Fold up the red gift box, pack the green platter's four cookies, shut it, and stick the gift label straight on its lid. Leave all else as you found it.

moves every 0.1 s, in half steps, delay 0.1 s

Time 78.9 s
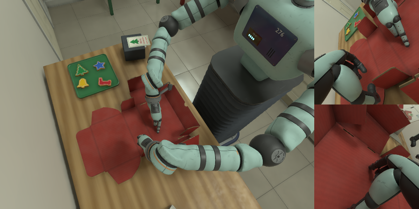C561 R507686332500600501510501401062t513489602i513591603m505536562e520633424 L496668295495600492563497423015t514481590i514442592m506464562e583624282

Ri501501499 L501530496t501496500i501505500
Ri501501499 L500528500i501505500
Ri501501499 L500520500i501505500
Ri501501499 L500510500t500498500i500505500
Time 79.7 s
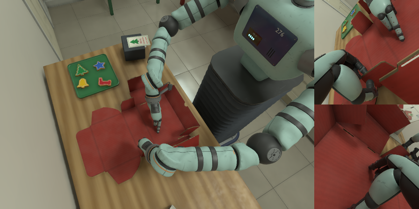C561 R507686332500600501510501401062t513489602i513591603m505536562e520633424 L496675294495600492563497423001t515473590i516453592m506464561e583627284

Ri501501499 Lt500496500i500500499
Ri500501499 Lt500496500
L503498500497500500500t500496500
L507496501494502501500t500496500
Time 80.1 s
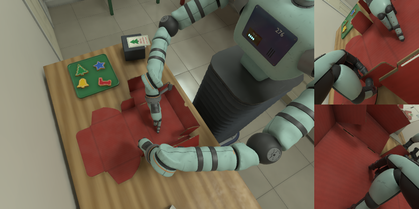C561 R507686332500600501510501401062t513489602i513591603m505536562e520633424 L496675294495600492563497423000t515469591i516454591m506464561e583627284

Ri501501499 L510492503493506499500t500498500
Ri501501499 L513490506490508500500t501494497i501506497m500500499
Ri501501499 L519488508487510500500t502489493i502512493m500500497
Ri501501499 L524486512483512499500t501493495i501509495
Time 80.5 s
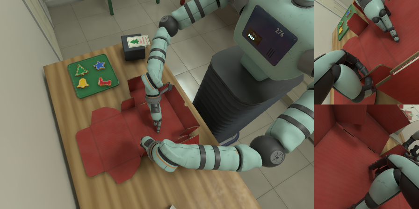C561 R507686332500600501510501401062t513489602i513591603m505536562e520633424 L499673295494599485560491420000t515467591i516454591m506464562e585627282

Ri501501499 L530488514480514499500t501492495m500500497
Ri501501499 L536488516479516501500t502490494i502510494m500500497
Ri500501499 L539492519477518500500t503488492i503512492
Ri500501499 L540498520476518501500t503486490i503513491m500500497
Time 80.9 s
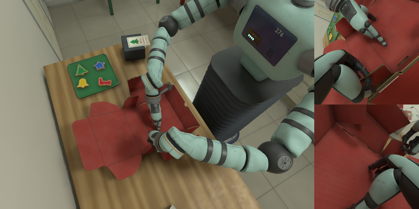C561 R507686331500600501510501401062t513489602i513591603m505536562e520633424 L505671298491595471551479416000t514467591i516454591m506464558e589627278

Ri500501499 L540502517479518501500t503485489i503514490
Ri500501499 L539506516482514501500t503483487i504516489m500500497
Ri500501499 L534510515490508500500
Rt498506501i500501499 L530512514m500499498
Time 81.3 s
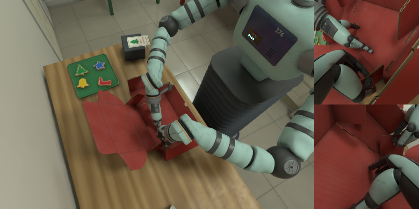C561 R507686331500600501511501401062t513489602i513591603m505536562e520633424 L513672301485589458541467415000t516467591i516455591m506464555e594628275

Ri500501499 L524512509
Ri500501499 L518510507
Ri500501499 L511506506
Ri500501499
